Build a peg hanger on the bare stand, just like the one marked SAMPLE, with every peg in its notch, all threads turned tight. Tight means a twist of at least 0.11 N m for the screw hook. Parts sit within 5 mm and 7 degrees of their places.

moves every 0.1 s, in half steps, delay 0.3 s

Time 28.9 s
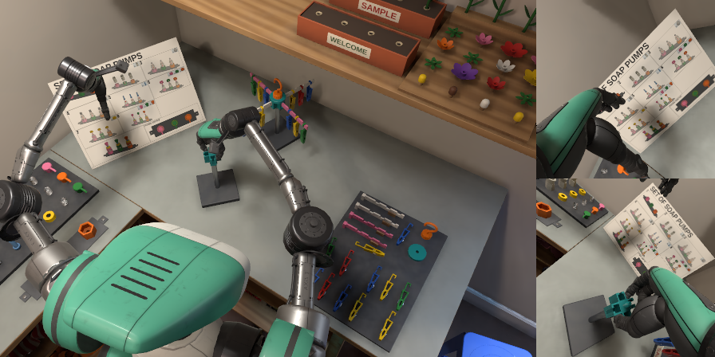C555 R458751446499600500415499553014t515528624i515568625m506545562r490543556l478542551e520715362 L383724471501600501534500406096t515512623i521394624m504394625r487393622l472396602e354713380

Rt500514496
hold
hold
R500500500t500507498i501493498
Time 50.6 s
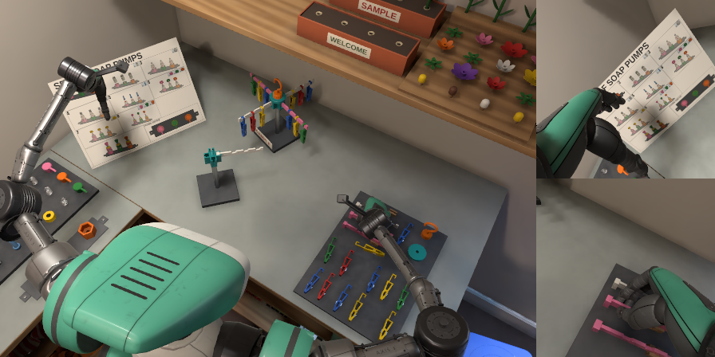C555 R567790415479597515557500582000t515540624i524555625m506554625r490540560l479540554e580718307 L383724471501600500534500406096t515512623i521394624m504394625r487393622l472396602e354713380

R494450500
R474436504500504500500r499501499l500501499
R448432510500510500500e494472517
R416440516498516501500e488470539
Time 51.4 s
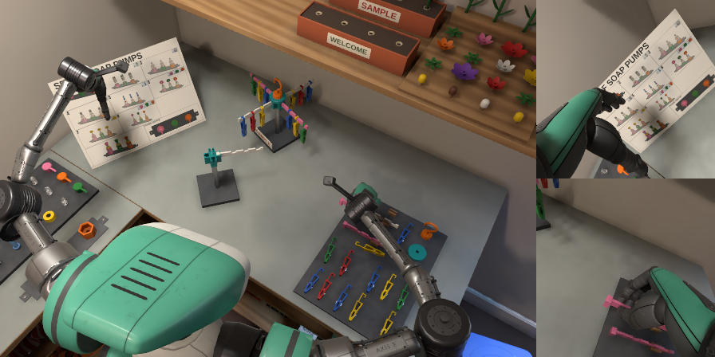C555 R555774417480597516564500577000t515540624i524555625m506554625r490542557l478541551e579713309 L383724471500600501534500406096t515512623i521394624m504394625r487393622l472396602e354713380

R374452524501524502500e437464592
R375454522500524500500
R375454522498524501500
R376452524498524501500
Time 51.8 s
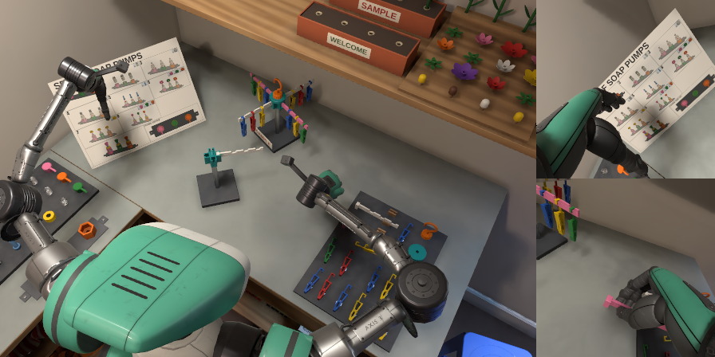C555 R530764422484597520576500565000t515540624i524555625m506554625r490542556l478541551e571707326 L383724471500600501534500406096t515512623i521394624m504394625r487393622l472396602e354713380

R376456524498524501500e397476576
R376454524500522500500e383472568
R376452524501522502500
R377454521501524502500
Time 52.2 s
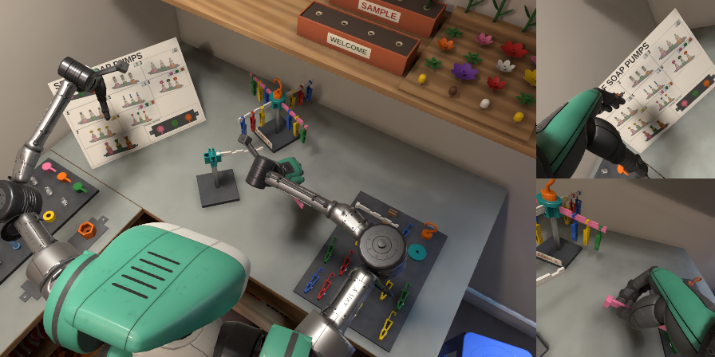C555 R505755427487597522586500550000t515540624i524555625m506554625r490542556l478541551e555701344 L383724471500600501534500406096t515512623i521394624m504394625r487393622l472396602e354713380

R377458521500524500500
R382462523500522500500
R394470521500520500500i498491496r500501500e360500511
R427496512500514500500
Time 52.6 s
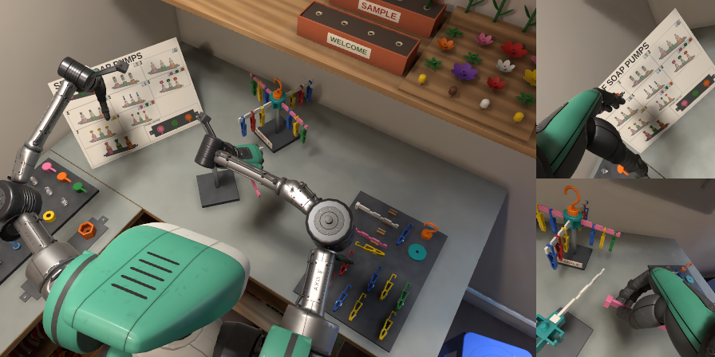C555 R480745432491597524594500535000t515540624i524555625m506554625r490542556l478541551e530697357 L383724471500600501534500406096t515512623i521394624m504394625r487393622l472396602e354713380

R462520507
R491528504503502501500
R501520502
R500510500
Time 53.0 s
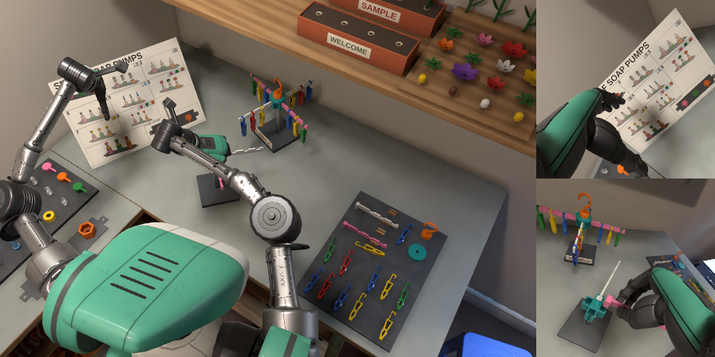C555 R461741436494597524597500524000t515540624i524554625m506554625r490543556l478541551e503698360 L383724471501600500534500406096t515512623i521394624m504394625r487393622l472396602e354713380

hold
hold
hold
hold
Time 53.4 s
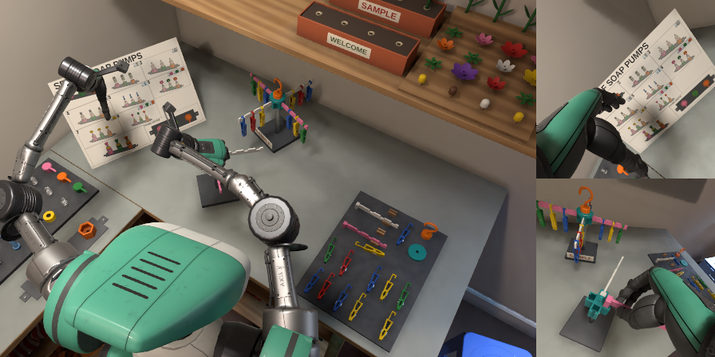C555 R461745436494597525597500523000t515540624i524554625m506554625r490543556l478541551e502700361 L383724471500600500534500406096t515512623i521394624m504394625r487393622l472396602e354713380

R504500499500502500500
R504500499497502499500
R504502499497502497500
R504504499497504497500
R504508499
R502510499
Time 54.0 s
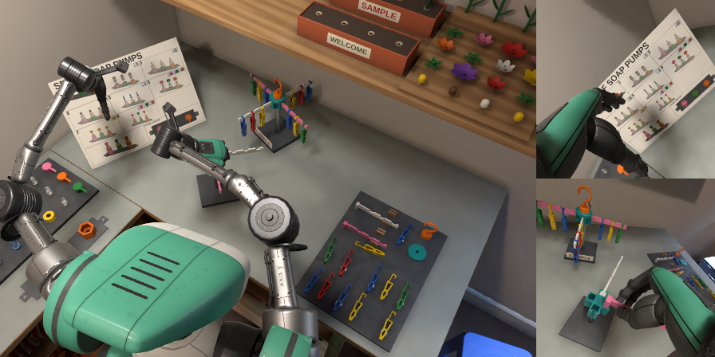C555 R461745436494597525597500523000t515540624i524554625m506554625r490543556l478541551e501700361 L383724471501600500534500406096t515512623i521394624m504394625r487393622l472396602e354713380

R500512500
R500510500
R499510498e503512503
R500510500e503514503
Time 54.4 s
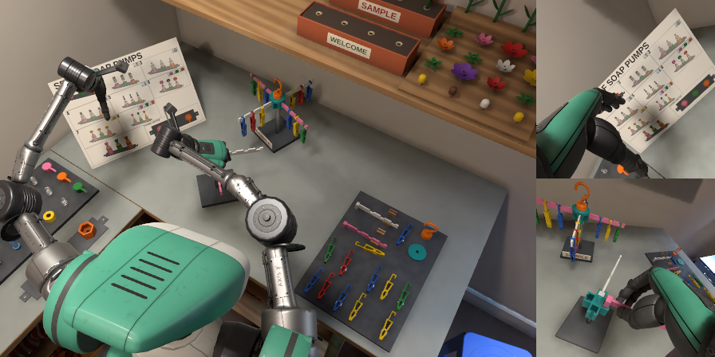C555 R462747436496597523598499521000t515540624i524554625m506554625r490543556l478541551e500701361 L383724471501600500534500406096t515512623i521394624m504394625r487393622l472396602e354713380

R500510500e503516503
R500510500e501510502
R499510498
R499510498
